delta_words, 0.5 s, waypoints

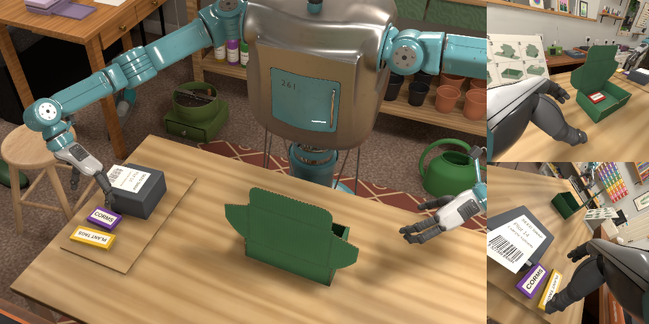R -396 885 843, -8 98 -16, 89 0 -45, 96, tips 15 -9 124, 21 103 125, 4 103 126. L 360 851 714, -57 71 42, 60 0 80, 75, tips 15 -2 124, 21 -92 126, 4 -92 125. Base. Camera 1728, -2 68 73, 100 2 0

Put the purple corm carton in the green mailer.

R right 6 down 101 away 8 cw 1 close 1t500500500i500500500m500500500 L right 0 close 1t500499500i500500501m500499500 B500500500
